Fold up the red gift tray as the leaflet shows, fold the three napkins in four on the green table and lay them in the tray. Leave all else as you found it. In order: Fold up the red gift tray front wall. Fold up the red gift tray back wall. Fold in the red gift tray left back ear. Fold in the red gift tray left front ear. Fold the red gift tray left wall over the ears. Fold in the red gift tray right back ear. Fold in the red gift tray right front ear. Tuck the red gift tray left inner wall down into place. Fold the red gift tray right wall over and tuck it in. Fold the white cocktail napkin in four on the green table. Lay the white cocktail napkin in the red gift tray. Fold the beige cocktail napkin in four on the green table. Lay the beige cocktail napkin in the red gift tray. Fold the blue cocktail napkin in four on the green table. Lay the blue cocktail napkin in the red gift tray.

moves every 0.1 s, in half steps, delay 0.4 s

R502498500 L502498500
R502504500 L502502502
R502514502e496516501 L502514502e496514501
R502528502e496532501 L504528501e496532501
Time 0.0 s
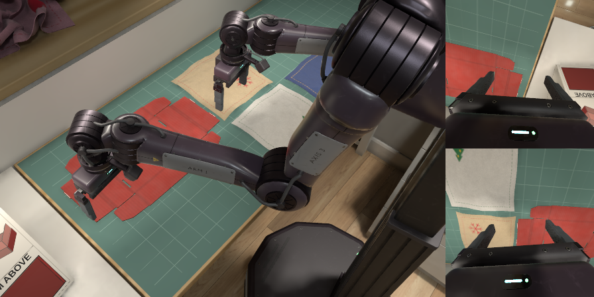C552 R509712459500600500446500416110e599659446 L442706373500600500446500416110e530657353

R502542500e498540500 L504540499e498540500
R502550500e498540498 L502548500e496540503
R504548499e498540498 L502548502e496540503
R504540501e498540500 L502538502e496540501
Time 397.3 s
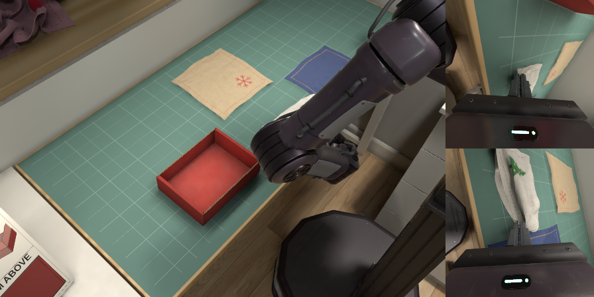C552 R583743481429569509449440562003e655633512 L553743442468572562439435545002e528646360

R489454503483492489500 L486456506495516475500
R491452500482492491500 L487454502496514473500
R493448496482490491500 L488450501496512473500
R494446494482488491500 L489446499495510472500
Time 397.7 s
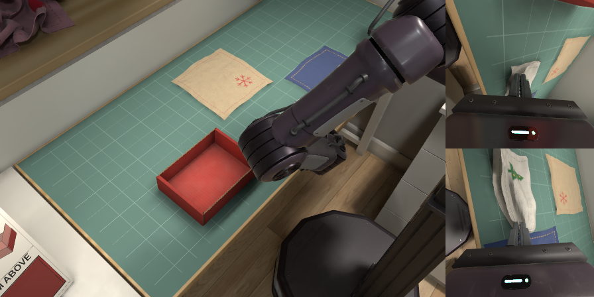C552 R581738482433574503444447564003e656628516 L550738443480576562438442552002e522640357

R494444494480486491500 L488444496495508472500
R493442492479488493500 L487442495497506471500
R494442490478490495500 L490442493497506471500e482454483
R497442489480490496500 L494442490497506471500e485458485
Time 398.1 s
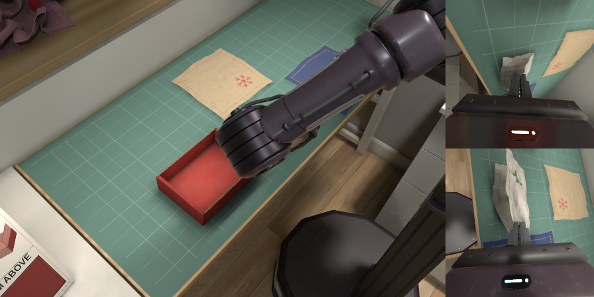C552 R579726482440579486435462566003e660614523 L547726444505580560432459561002e512625349

R500442487480492496500 L498440487499504472500e491460479
R504442484477494497500 L502440483499504472500
R511440479474496497500 L512438477499504472500
R519438474474498497500 L519436474501502473500
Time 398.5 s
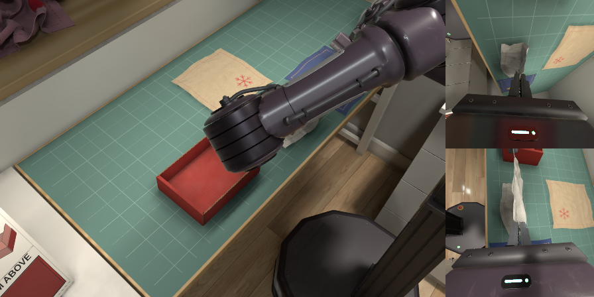C552 R577715480445578470429475566003e663607524 L544715443522579558428473564002e509617345

R524440472474498497500 L522440471503502474500
R523446474478498499500e525476495 L521446470503502477500
R518458480481500501500e521482495 L515456476503502481500
R512470486487500502500 L511466483504500488500
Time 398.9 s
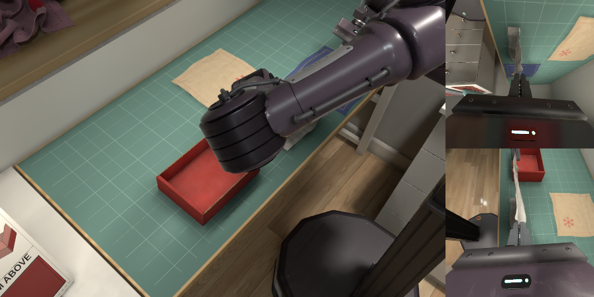C552 R579701477448572454426488566003e668601525 L545701439540572556426489566002e508609339

R512476491491500504500 L507474488506500492500
R508478493493500505500 L506480489506500494500
R508482493495500504500 L506484489505500496500
R507486495496500503500 L505486491504500497500
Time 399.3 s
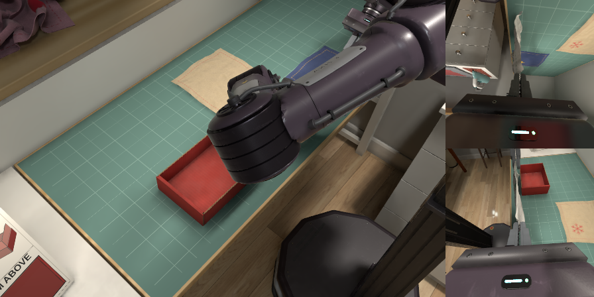C552 R583690471448563443426500567003e676596523 L549689433551563558425500567002e511602331

R505492498498500504500 L502490492504500497500
R503496499
hold
hold
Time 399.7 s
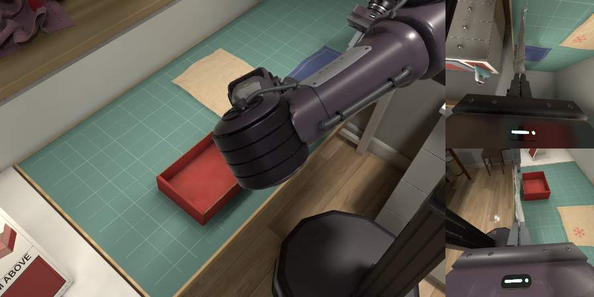C552 R585686470446560440426500567003e679595522 L550686432553560560425500567002e512600328

hold
hold
hold
hold
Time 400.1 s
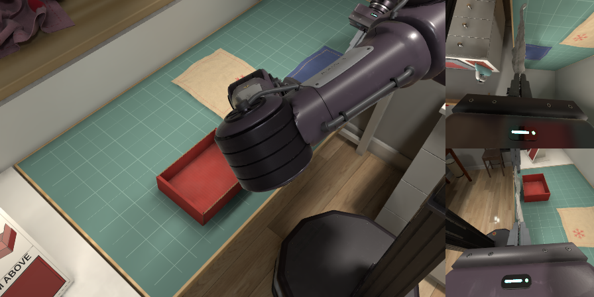C552 R585686470446558440426500567003e680594521 L550685431554558561425500567002e512599327

hold
hold
hold
hold
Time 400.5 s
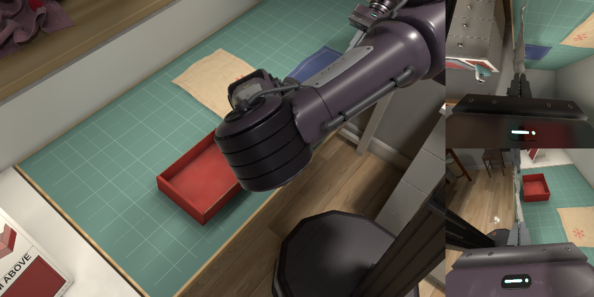C552 R585686470446558440425500567003e680594521 L550685431554558561425500567002e512599327

hold
hold
hold
hold
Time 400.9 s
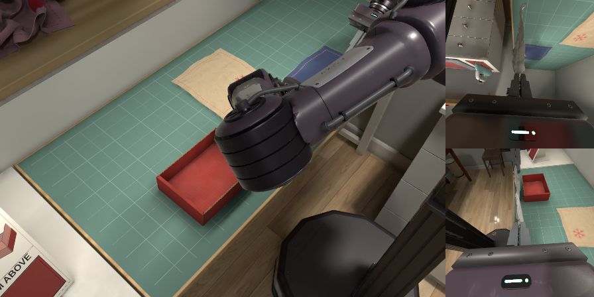C552 R585686470446558440426500567003e680594521 L550685431554558561425500567002e512599327

hold
hold
hold
hold
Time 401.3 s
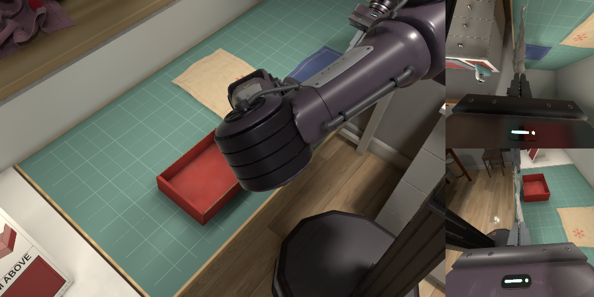C552 R585686470446558440426500567003e680594521 L550685431554558561425500567002e512599327

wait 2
R508510493505500496500 L508510493495500504500
R512522486509500491500 L515522490491500509500
R504534493512500491500 L508534498491500509500
R493544505512500491500 L495544509489500508500
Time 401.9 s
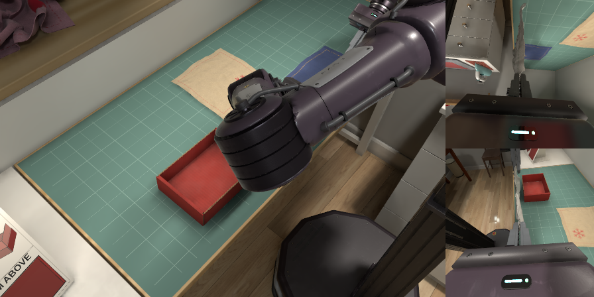C552 R585686470446558440426500567003e680594521 L550685431554558561425500567002e512599327

R481546519509500491500 L482546520489500508500
R472546526508500493500 L474546527491500509500
R471542528508500493500 L473544529491500509500
R472540526511500492500 L474538527491500509500
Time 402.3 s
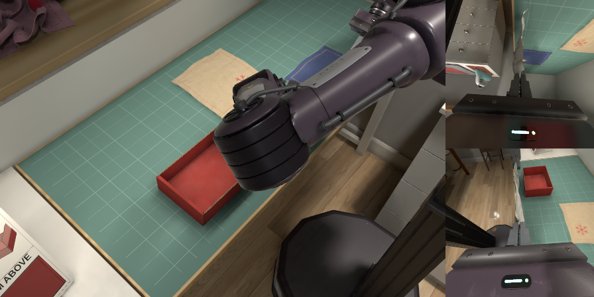C552 R586690469449565443425500567003e678596522 L552690430551564557425500567002e512601329

R472538526512500491500 L472536526490500510500e482516550
R471536528512500491500 L470536527490500510500
R471536530511500492500e444508506 L469536529491500509500
R468536530509500491500 L469536529491500509500
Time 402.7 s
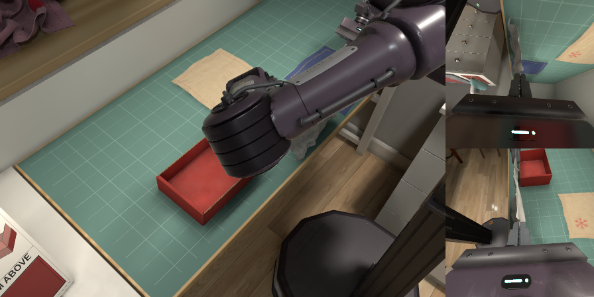C552 R581701474453571448425500566003e667600525 L547700436547571552426500567002e508607338

R469536529509500491500 L469536529491500509500
R471536528511500492500 L470538527491498509500
R472538526510502494500 L472538526491498509500
R473538524508502493500 L473538524491500509500
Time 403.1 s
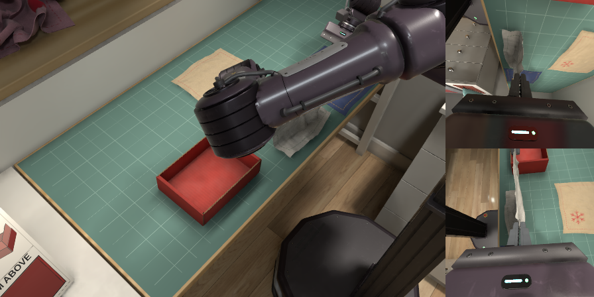C552 R573711481459579454425499566003e653603527 L539710443542579546426500567002e505612351

R473538524508500493500 L471538525492500507500
R471538525508500493500 L471538525492500507500
R471540525508500493500 L473540524493500510500
R473540524508500493500 L473540524493500510500
